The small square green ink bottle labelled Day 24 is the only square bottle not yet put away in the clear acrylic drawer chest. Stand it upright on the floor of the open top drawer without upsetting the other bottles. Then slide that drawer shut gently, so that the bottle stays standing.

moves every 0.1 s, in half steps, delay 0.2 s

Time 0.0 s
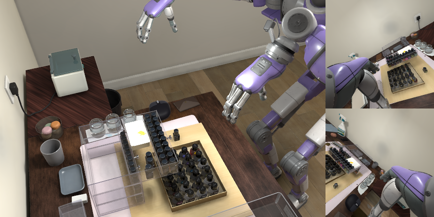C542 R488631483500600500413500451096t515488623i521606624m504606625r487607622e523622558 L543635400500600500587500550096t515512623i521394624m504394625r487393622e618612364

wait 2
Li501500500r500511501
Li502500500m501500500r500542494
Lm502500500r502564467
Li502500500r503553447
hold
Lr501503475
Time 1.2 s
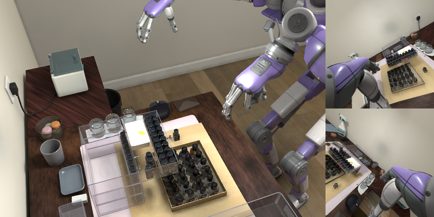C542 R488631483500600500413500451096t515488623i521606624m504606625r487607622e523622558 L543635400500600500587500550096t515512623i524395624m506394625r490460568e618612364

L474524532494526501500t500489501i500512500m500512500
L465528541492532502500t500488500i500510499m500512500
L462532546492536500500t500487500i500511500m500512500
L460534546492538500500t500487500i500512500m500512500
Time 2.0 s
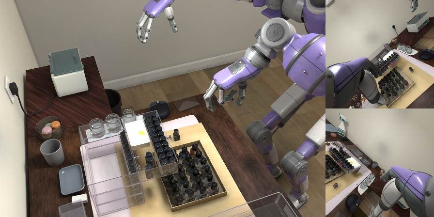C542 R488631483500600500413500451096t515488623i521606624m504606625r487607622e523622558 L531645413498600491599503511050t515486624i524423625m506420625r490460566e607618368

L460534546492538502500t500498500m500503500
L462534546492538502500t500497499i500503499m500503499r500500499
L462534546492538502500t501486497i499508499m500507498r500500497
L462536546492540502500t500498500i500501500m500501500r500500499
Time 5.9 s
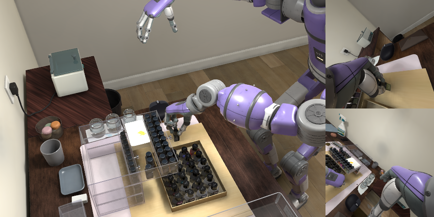C542 R488631483500600500413500451096t515488623i521606624m504606625r487607622e523622558 L500698438484597479579500438009t515467624i524444626m506442625r490460563e586643389

L500466500i499507498r500500497e497478493
L500444500e496466489
L500426500e494458489
L498408500r500499497e494452489
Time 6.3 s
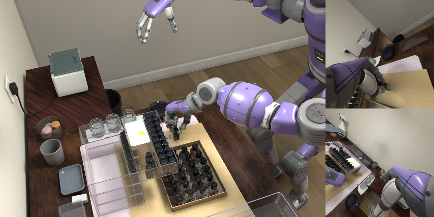C542 R488631483500600500413500451096t515488623i521606624m504606625r487607622e523622558 L500693438484597479579500438009t515467624i524444626m506442625r490460560e585639388

L498398502500498500500e492448491
L498394498e493444493
L497396494500498500500i498506498r500499499e493444495
L491410483
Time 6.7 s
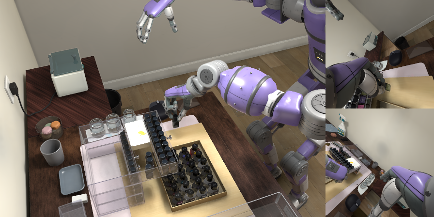C542 R488631483500600500413500451096t515488623i521606624m504606625r487607622e523622558 L500675438484596479579500439008t515467624i524445626m506442625r490459557e584629386

L482428471500498500500
L468448451
L461472436
L452492422500498500500t502488496m500506497r500499499
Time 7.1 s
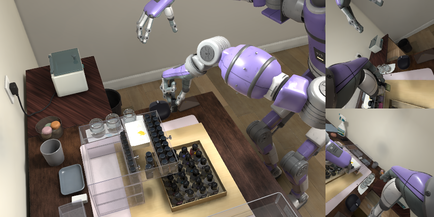C542 R488631483500600500413500451096t515488623i521606624m504606625r487607622e523622558 L497657434484597479580500440009t515467624i524445626m506442625r490458556e583621386

L447504415t502487496i498507497
L444510409500496500500t502485495i498508497m500507497
L446512411
L453510424
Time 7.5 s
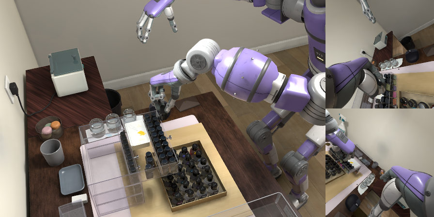C542 R488631483500600500413500451096t515488623i521606624m504606625r487607622e523622558 L488656418485597479580500441008t515467624i524445626m506442625r490457555e581621388

L459508435
L468506451498498500500
L479504467
L491502483
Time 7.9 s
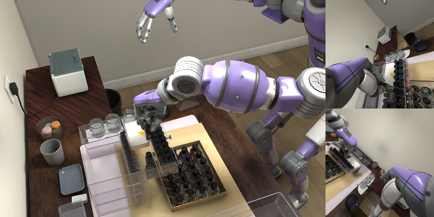C542 R488631483500600500413500451096t515488623i521606624m504606625r487607622e523622558 L479658403485597479581500442008t515466624i524444626m507442625r490457555e576620395

L497500493
hold
hold
hold
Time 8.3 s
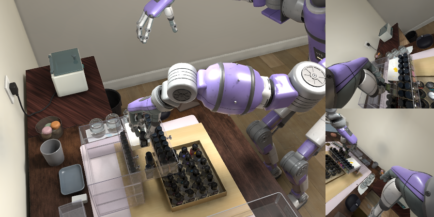C542 R488631483500600500413500451096t515488623i521606624m504606625r487607622e523622558 L477658399485597479582500442008t515466624i524444626m507442625r490457555e575620397

hold
hold
L500516500
L500532502
